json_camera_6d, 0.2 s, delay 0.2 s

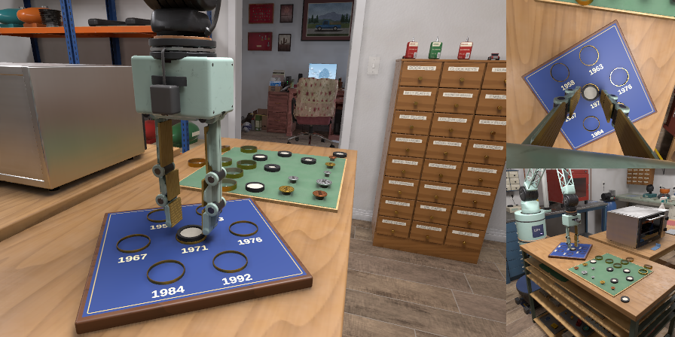R -100 73 519, -2 95 32, 94 13 -31, 53. Base. Camera 1155, 2 -95 -31
{"arm": {"position": [-0.100, 0.073, 0.519], "rotation": [0.332, -0.299, 0.895, 0.943, 0.127, -0.308], "gripper": 0.053}, "base": [0.000, 0.000, 0.000]}

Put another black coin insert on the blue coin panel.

{"arm": {"position": [-0.063, 0.036, 0.562], "rotation": [0.060, -0.240, 0.969, 0.998, 0.039, -0.052], "gripper": 0.057}, "base": [0.000, 0.000, 0.000]}
